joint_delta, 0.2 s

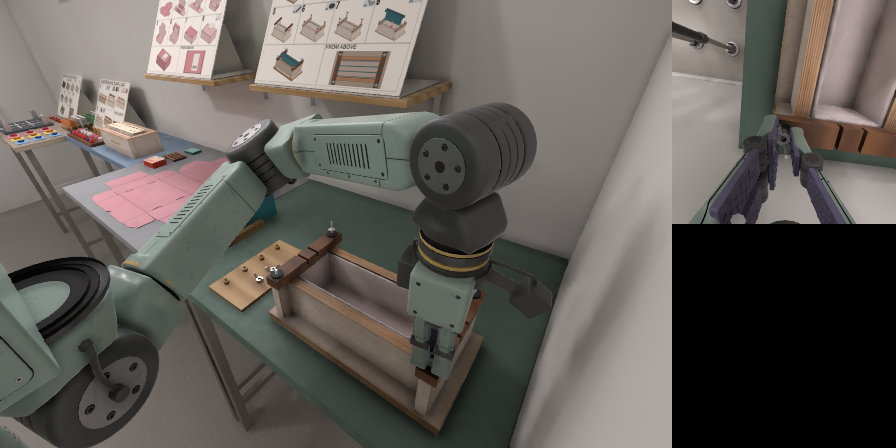R joints -16 107 67 116 64 102 -24, 496 -280 140, 0 0 -100, 99 13 0, 11. Torso joints 618. Base. Camera 252 -349 478, 64 55 -54, 62 -78 -5

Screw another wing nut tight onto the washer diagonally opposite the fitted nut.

R502498498496498505775489 B500500500
